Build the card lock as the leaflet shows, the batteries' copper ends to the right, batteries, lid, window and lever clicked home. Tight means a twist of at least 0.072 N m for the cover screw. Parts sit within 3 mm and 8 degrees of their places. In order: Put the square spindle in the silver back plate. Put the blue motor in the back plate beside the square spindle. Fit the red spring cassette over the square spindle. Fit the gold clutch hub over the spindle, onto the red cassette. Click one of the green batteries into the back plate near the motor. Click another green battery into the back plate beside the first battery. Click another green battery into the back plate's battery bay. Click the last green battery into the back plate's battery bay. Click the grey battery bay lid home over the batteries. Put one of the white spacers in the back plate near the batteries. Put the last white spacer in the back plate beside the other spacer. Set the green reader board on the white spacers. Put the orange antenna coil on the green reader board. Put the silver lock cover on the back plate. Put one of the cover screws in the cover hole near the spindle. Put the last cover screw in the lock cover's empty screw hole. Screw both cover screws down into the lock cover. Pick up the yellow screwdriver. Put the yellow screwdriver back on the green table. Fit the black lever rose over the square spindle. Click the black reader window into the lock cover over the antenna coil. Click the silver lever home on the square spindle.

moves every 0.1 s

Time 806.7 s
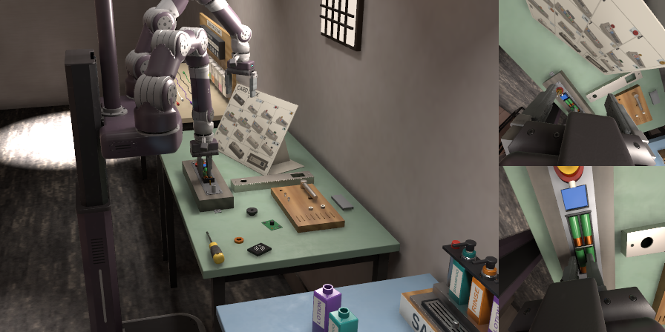C522 R459718764500600499597500526020e453594747 L492659824500600499588500452094e447555798

R500494499
R497493498
R493495497
R490498496
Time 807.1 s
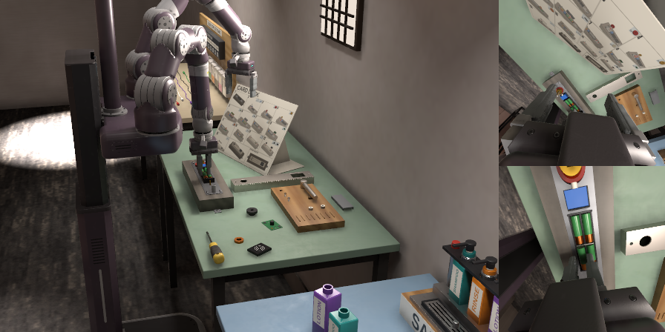C522 R458716763500600500597500526020e452592747 L492659824500600499588500452094e447555798

R491501497
R494503498
R497504498
R499504498
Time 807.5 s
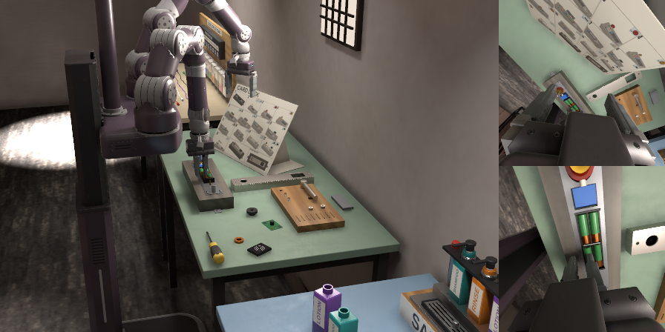C522 R456717763500600499597500526020e451592747 L492659824500600499588500452094e447555798

R499505499
R499506499
R499507499
R499506498
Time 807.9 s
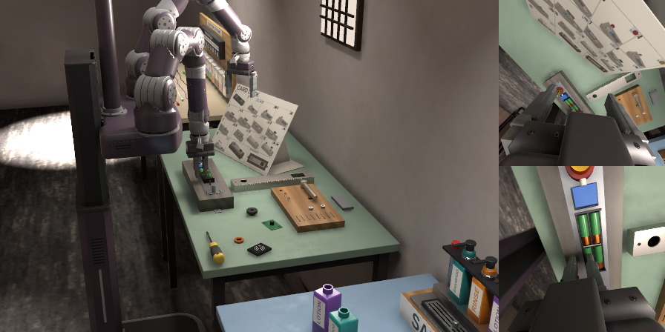C522 R456718763500600499597500526020e451594748 L492659824500600499588500452094e448555798

hold
hold
R501493498
R506483496
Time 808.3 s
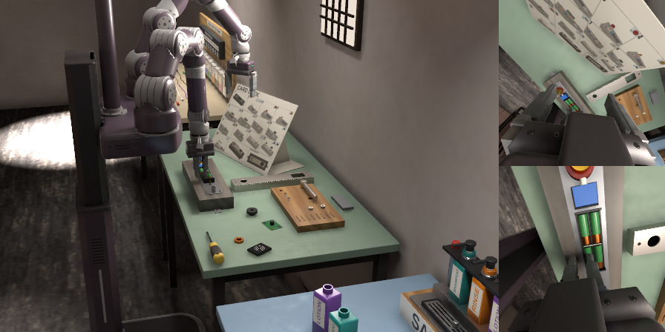C522 R456718762500600499597500526020e451593747 L492659824500600499588500452094e448555798

R525479490
R545484482500500500537
R558490478
R563495476
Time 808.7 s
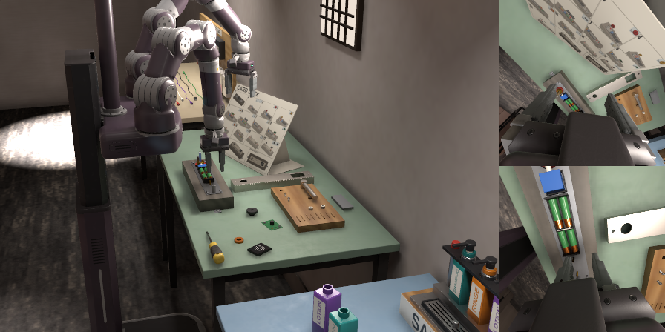C522 R472711757500600500597500526053e463587740 L492659824500600499588500452094e447555798

R565498475
R564500475
R564499476
R564499475
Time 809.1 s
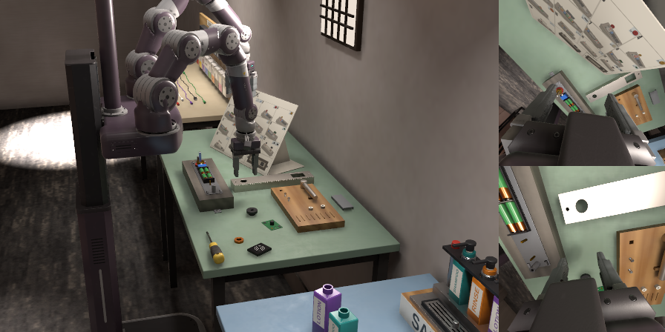C522 R499711748499600500597501526057e480589729 L492659824500600499588500452094e447555798

R565499475
R565499475
R565500475
R564500475
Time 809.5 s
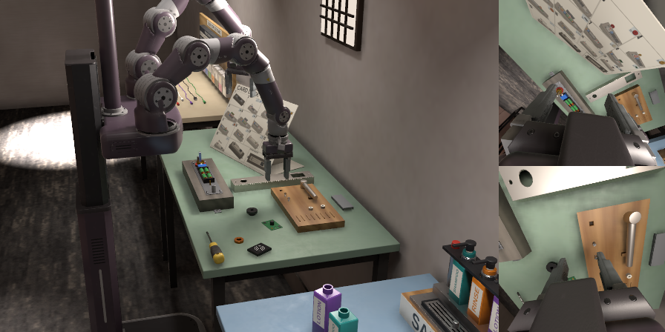C522 R523711739499600500597501526057e494596719 L492659824500600499588500452094e447555798

R560501477
R554504479
R540507484
R525509489
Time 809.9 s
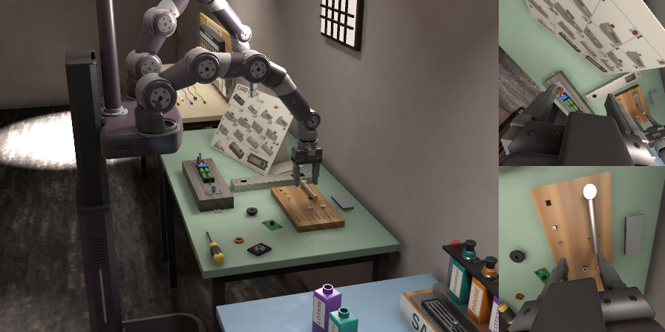C522 R549713730499600501597501526057e503607712 L492659824500600499588500452094e447555798

R512506495
hold
hold
hold
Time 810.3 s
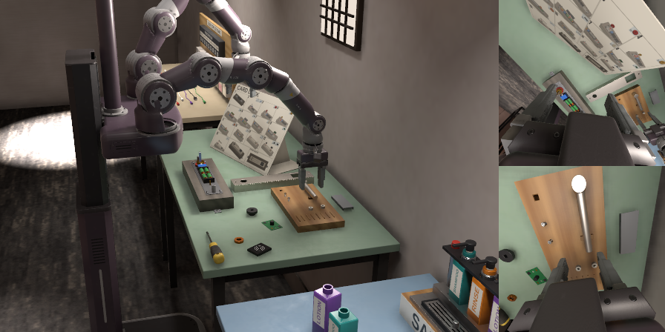C522 R552714729499600500597501526057e504611711 L492659824500600499588500452094e447555798

L499499499
hold
B504501500
B514503500
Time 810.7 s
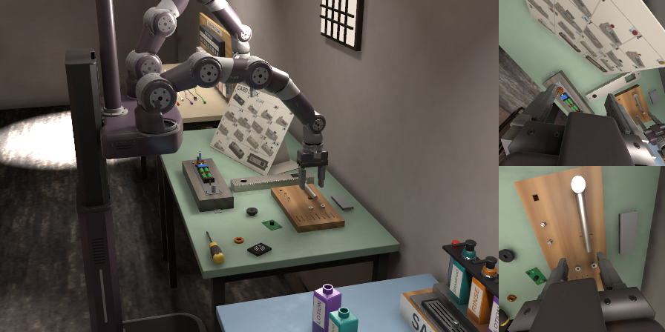C522 R552714730500600500597500526057e504611711 L493659824500600500588500452094e448555798

B528506500
B540508499
B547510499
B549510499
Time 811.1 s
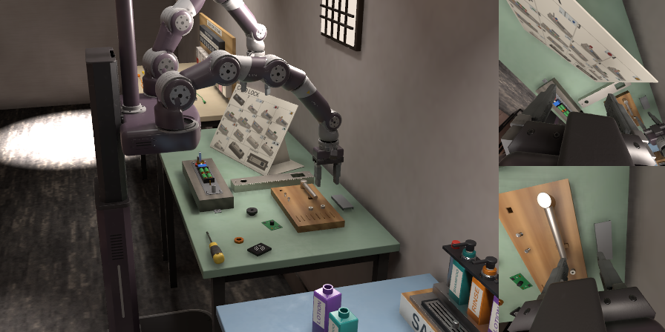C522 R569715737500600500597500526057e518611718 L509659832500600499588500452094e462555805

B544510499
B535507499
B521504500
hold
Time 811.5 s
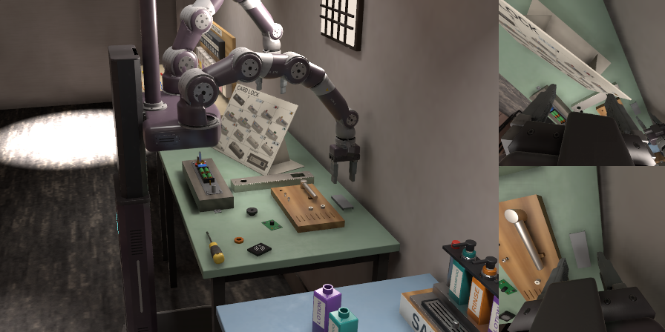C522 R581715744499600500597501526057e532610724 L522659838500600499588500452094e475554812

hold
hold
hold
hold
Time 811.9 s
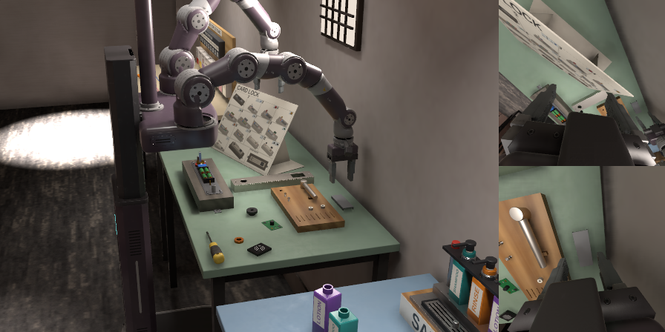C522 R579714742500600500597500526057e532610724 L520658837500600500588499452094e475555812

hold
hold
hold
R498507494
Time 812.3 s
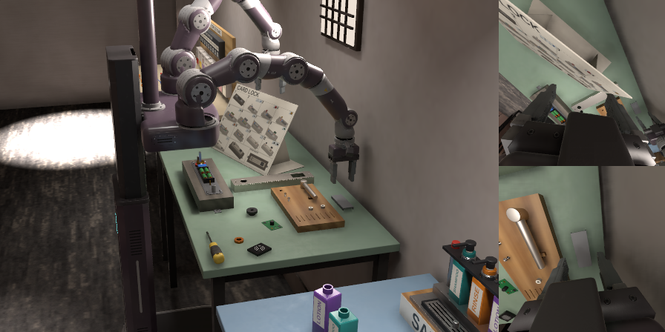C522 R580715743500600500597500526057e532610724 L521659837500600499588500452094e475555812

R499517491 L499499499
R500525491500499500500
R500527493
R499528496
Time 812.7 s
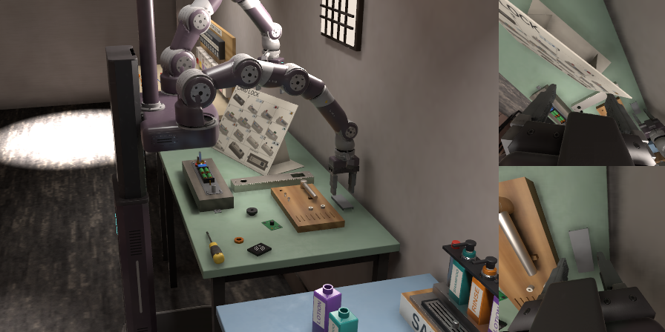C522 R580726739499600500596501527057e533619723 L521659837500600499588500452094e476555812

R498526498500500499500
R498520499
R499513499
R499507499
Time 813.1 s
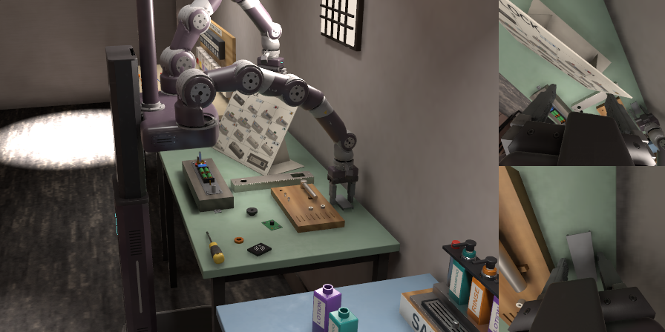C522 R580734739500600500596500527057e533628723 L521659837500600499588500452094e476555812

hold
R499499500
hold
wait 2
R499499499500500500460
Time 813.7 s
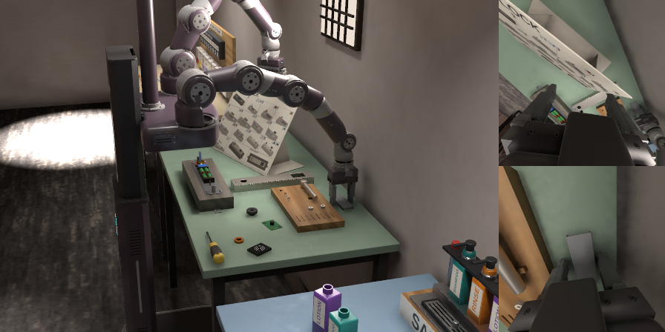C522 R580734739500600500596500527057e533628723 L521659837500600499588500452094e476555812

R500499499500500500460
R500499499500500500460
R499499499500500500490
R498493500500500500490
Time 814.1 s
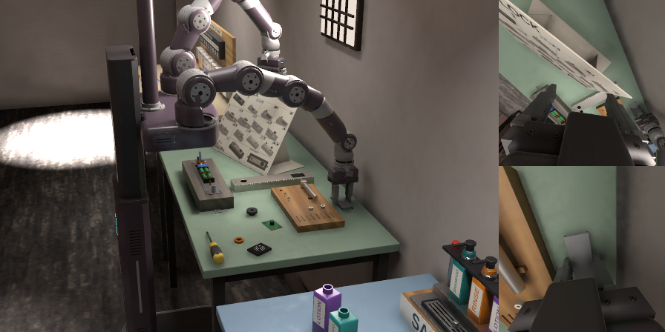C522 R580734739500600500596500527039e533628723 L521659837500600499588500452094e476555812

R497482500500500500490
R489471504
R477462510
R463460515500500500500
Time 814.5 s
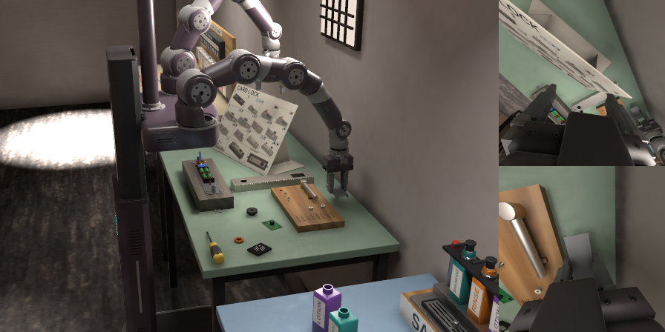C522 R576723741501600500596499527039e532614725 L521659837500600499588500452094e476555812

R451464519
R444470522
R442474523
R442477524
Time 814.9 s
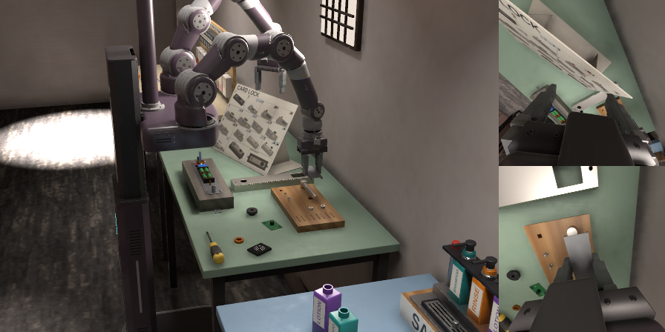C522 R554710750501600500596499526039e521594732 L521659837500600499588500452094e476555812

R441480524500501501500
R439483524
R438487524
R438490525501500502500
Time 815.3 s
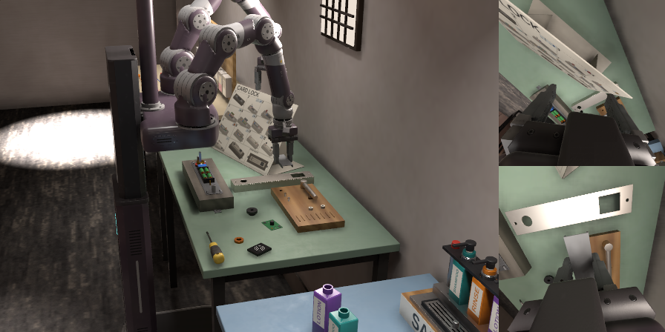C522 R529703760502600499597498525039e506583740 L521659837500600499588500452094e476555812

R438494525
R437498525
R437501525
R440504524
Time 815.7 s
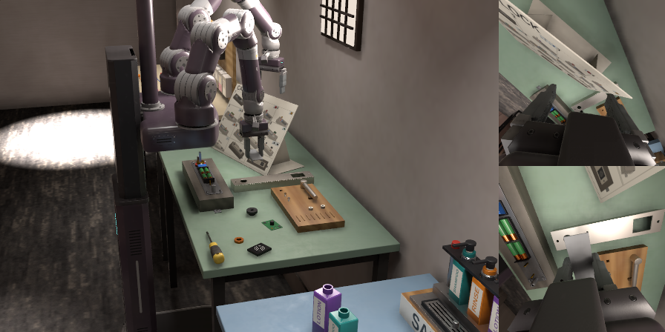C522 R503702770501600500597499525039e490580749 L521659837500600499588500452094e476555812

R444508521
R455512517
R470514511
R484512505
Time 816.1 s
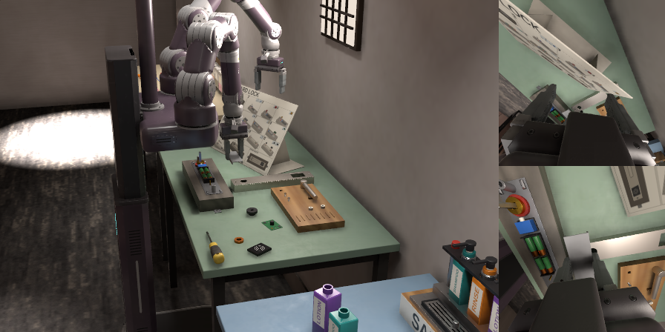C522 R484708778501600500597499525039e478584757 L521659837500600499588500452094e476555812

hold
R498501499
hold
hold
hold
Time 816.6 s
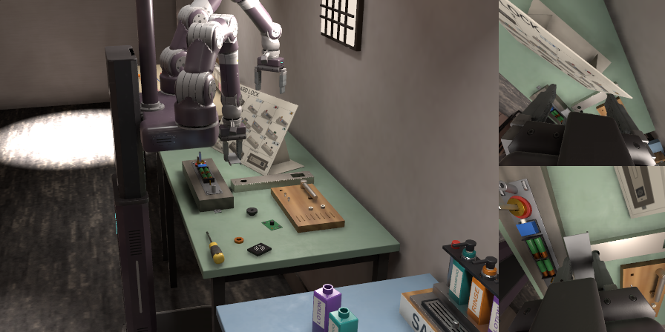C522 R484708778500600500597500525039e478585758 L521659837500600499588500452094e476555812

B499500500
B491500500
B476499501
B460498501
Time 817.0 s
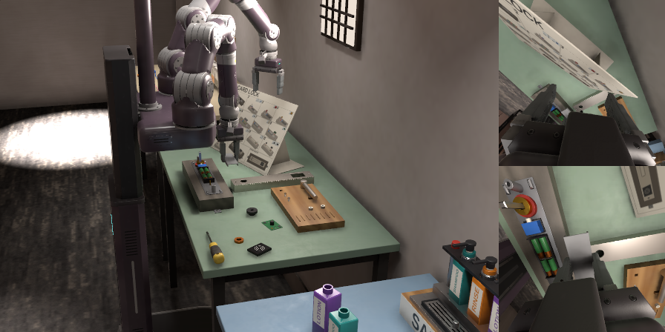C522 R479709777499600500597501525039e473585757 L516660836499600499588500452094e471555811

B452498501
B452498501
B459499501
B474499501
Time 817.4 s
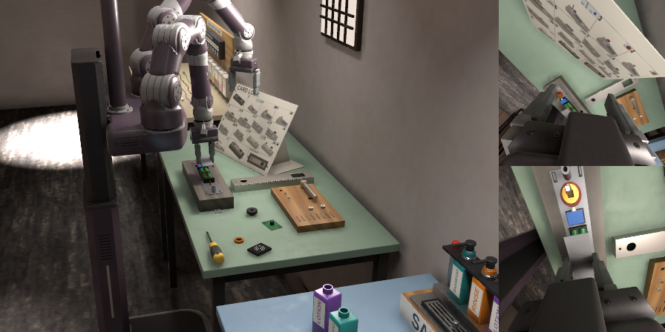C522 R459708771501600500597499526039e455585751 L495658830501600500588499453094e453555805

hold
hold
hold
hold
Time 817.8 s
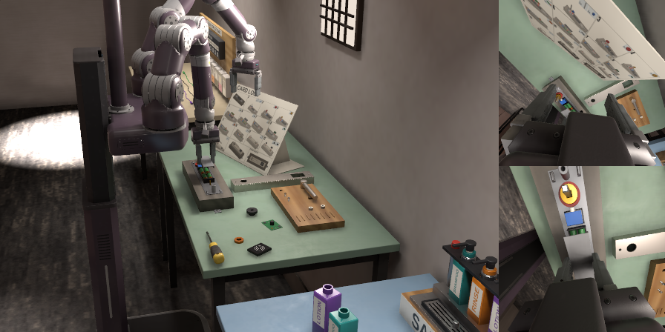C522 R460709771500600500597500526039e453585750 L497660831500600499588500453094e451555805

hold
hold
hold
hold
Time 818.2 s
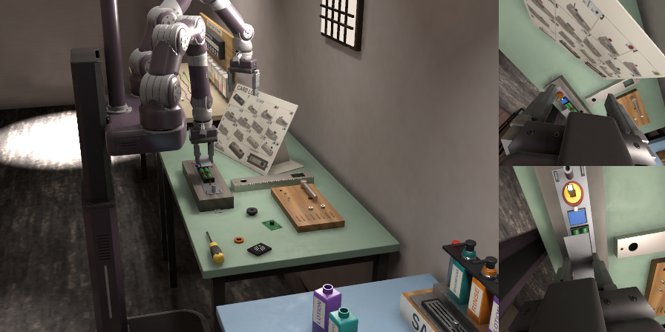C522 R458708771500600500597500526039e453585750 L495659830500600499588499453094e450555805

hold
hold
R500501499
R500504498
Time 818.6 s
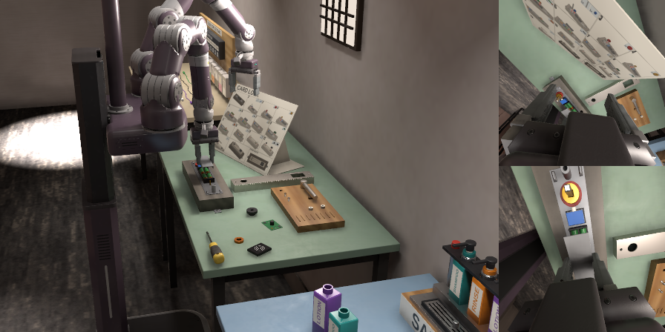C522 R459709771500600500597500526039e453585750 L495659830500600499588500453094e451555805

R500505498
R501505499
R501505499
R500505499
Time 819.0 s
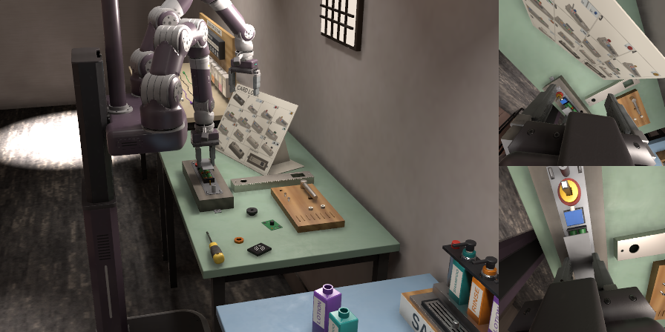C522 R459712770500600500597500526039e454587751 L495659830500600499588500453094e451555805

R500505499
R499505499
R499505499
R499505499
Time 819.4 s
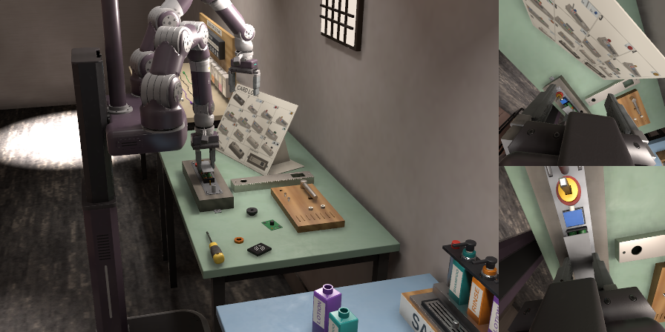C522 R459714771500600500597500526039e454590752 L495659830500600499588500453094e451555805

R500503499
hold
hold
hold
R499501498499500500500
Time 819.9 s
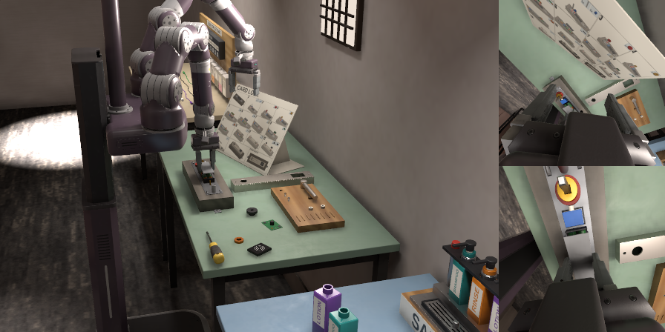C522 R460715770500600500597500526039e454591753 L495659830500600499588500453094e451555805

R499502498497500499500
R499503498496501499500
R499503498497501499500
R499503498498500499500
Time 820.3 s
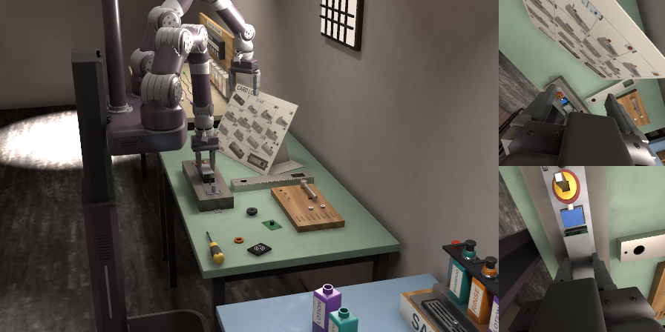C522 R460716770502600495597500525039e453592754 L495659830500600499588500453094e451555805

R499503498
R499501500
R499500501
R499499501
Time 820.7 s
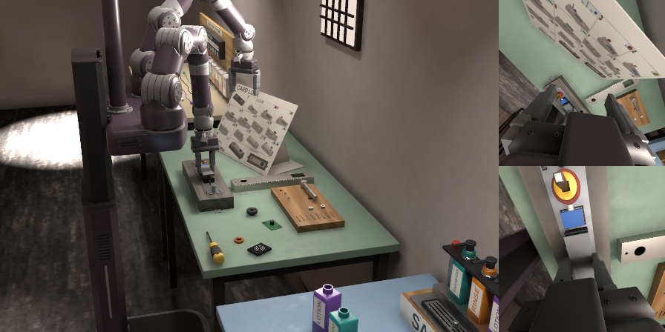C522 R459717770502600494597500525039e453593754 L495659830500600499588500453094e451555805

R499500501
R499500500502500501500
R499500500504500501500
R499501500504500501500
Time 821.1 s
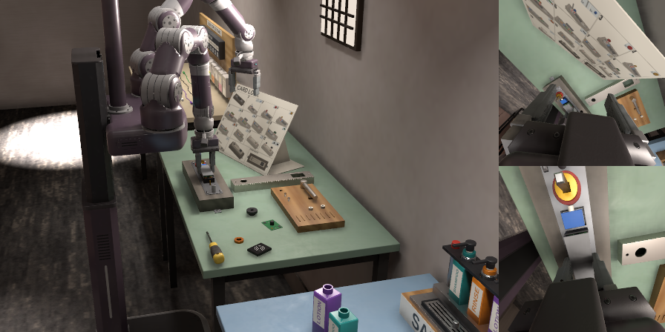C522 R459718771501600498597500525039e454593754 L495659830500600499588500453094e451555805

R500501500503500501500
R500503499502500500500
R500504498
R499505498
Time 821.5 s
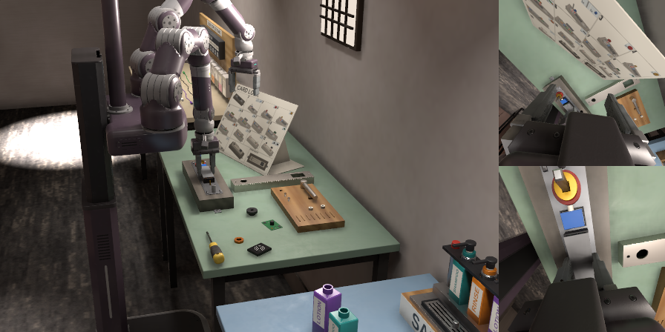C522 R459719771500600500597500525039e454594754 L495659830500600499588500453094e451555805

R499505498
R499506498
R499508498
R499508498
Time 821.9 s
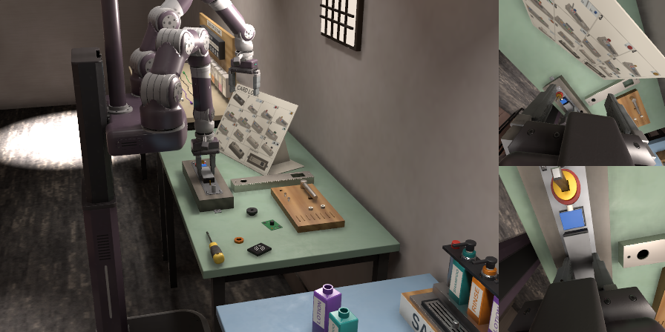C522 R459720771500600500597500525039e455595755 L495659830500600500588500453094e451555805

hold
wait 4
R499505498
R499501498
R499500498
